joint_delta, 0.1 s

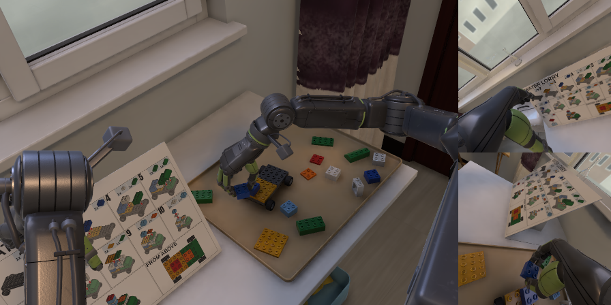R joints 50 44 -49 100 66 -67 -4, 516 -163 92, -1 0 -100, 69 72 -1, 25, tips 14 25 124, 23 65 126, 5 65 125, -10 43 56, -22 42 51. L joints 95 48 -59 97 70 -98 42, 532 249 366, 0 0 -100, -100 0 0, 96, tips 15 12 123, 21 -106 124, 4 -106 125, -13 -107 122, -28 -104 102. Torso joints 372. Base. Camera 116 385 835, 45 -59 -67, -84 -53 -9

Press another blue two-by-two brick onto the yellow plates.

R508514508460630482299485t505536485i498480492m500484493r500500500l500500500 B500500500
